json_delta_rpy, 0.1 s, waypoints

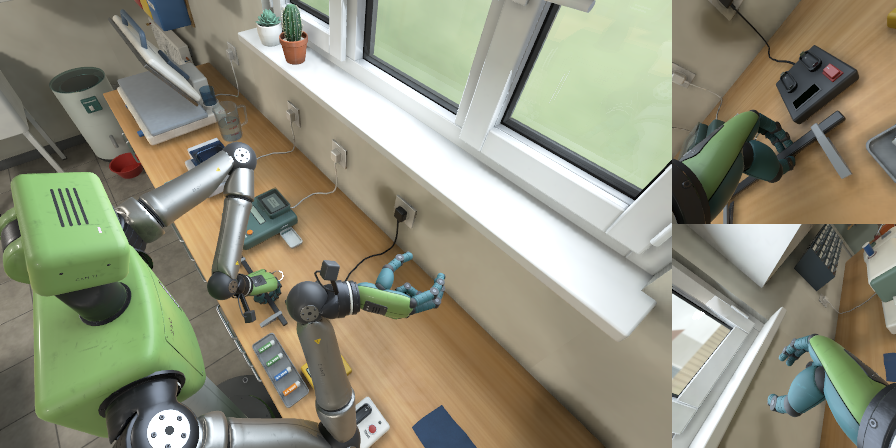R 564 -203 428, 96 28 -5, 28 -96 -6, 55, tips 15 12 124, 24 82 125, 7 82 125, -10 40 66, -22 39 59. L 321 111 16, -3 10 -99, -99 -11 1, 10, tips 16 -33 124, 24 -58 125, 6 -59 123, -10 -43 56, -22 -42 51. Camera 254 -420 981, 31 55 -77, 87 -50 0

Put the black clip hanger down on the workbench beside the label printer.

{"right": {"position": {"x": 0.5, "y": 0.1, "z": 0.0}, "rotation": {"roll": -0.5, "pitch": -0.3, "yaw": 0.0}, "grip": 0.56, "thumb": {"thumb_x": 0.1, "thumb_y": -0.5, "thumb_z": 0.2}, "index": {"index_x": -0.2, "index_y": -0.6, "index_z": 0.2}, "middle": {"middle_x": -0.5, "middle_y": -0.1, "middle_z": 0.2}, "ring": {"ring_x": 0.0, "ring_y": 0.1, "ring_z": -0.1}, "little": {"little_x": 0.2, "little_y": 0.1, "little_z": 0.0}}, "left": {"position": {"x": 0.0, "y": 0.0, "z": -0.1}, "rotation": {"roll": 0.2, "pitch": 0.1, "yaw": 0.3}, "grip": 0.00, "thumb": {"thumb_x": 0.0, "thumb_y": 0.1, "thumb_z": 0.0}, "index": {"index_x": -0.1, "index_y": 0.0, "index_z": 0.0}, "middle": {"middle_x": 0.1, "middle_y": 0.0, "middle_z": 0.1}, "ring": {"ring_x": -0.3, "ring_y": 0.6, "ring_z": 0.2}, "little": {"little_x": 0.4, "little_y": 0.0, "little_z": 0.1}}}
